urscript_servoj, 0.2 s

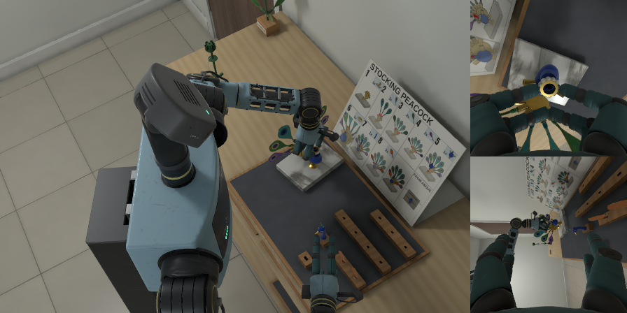R joints 1 29 -47 95 111 -38 76, 327 61 216, 11 97 -20, 4 -21 -98, 112, tips 19 -66 131, 19 66 131, -19 66 131, -19 -66 131. L joints -23 50 5 92 48 -74 58, 303 489 110, -3 4 -100, -51 -86 -2, 23, tips 19 21 110, 19 -19 108, -19 -6 108, -19 6 108. Torso joints 928. Base. Camera 310 -729 1669, -12 61 -78, 99 2 -14
servoj([0.0091, 0.5002, -0.8168, 1.6612, 1.9342, -0.6595, 1.3340]) # right
rq_move(0) # right
set_thumb([0.019, -0.066, 0.131]) # right
set_index([0.019, 0.066, 0.131]) # right
set_middle([-0.019, 0.066, 0.131]) # right
set_ring([-0.019, -0.066, 0.131]) # right
servoj([-0.3995, 0.8678, 0.0809, 1.5982, 0.8317, -1.2831, 1.0145]) # left
rq_move(202) # left
set_thumb([0.019, 0.021, 0.110]) # left
set_index([0.019, -0.019, 0.108]) # left
set_middle([-0.019, -0.006, 0.108]) # left
set_ring([-0.019, 0.006, 0.108]) # left
set_torso([0.928])
set_base([0.000, 0.000, 0.0000])

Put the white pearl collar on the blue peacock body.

servoj([0.0096, 0.5005, -0.8172, 1.6615, 1.9337, -0.6592, 1.3352]) # right
servoj([-0.3792, 0.8535, 0.0583, 1.5648, 0.8189, -1.2632, 1.0034]) # left
rq_move(235) # left
set_thumb([0.019, 0.018, 0.108]) # left
set_index([0.019, -0.015, 0.106]) # left
set_middle([-0.019, -0.004, 0.106]) # left
set_ring([-0.019, 0.004, 0.106]) # left
set_base([0.000, 0.000, 0.0001])
